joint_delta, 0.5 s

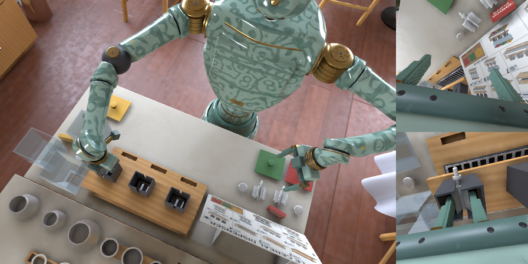R joints 89 37 -90 55 118 -99 48, 609 -341 183, -1 1 -100, -1 100 1, 28. L joints 93 77 -90 131 111 -74 11, 394 244 255, 19 -37 -91, 89 45 0, 110. Torso joints 330. Base. Camera 792 16 1153, -42 -10 -90, -38 92 7

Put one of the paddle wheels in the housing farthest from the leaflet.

R490499501497490514492515 L500499500500500500500500 B500500500
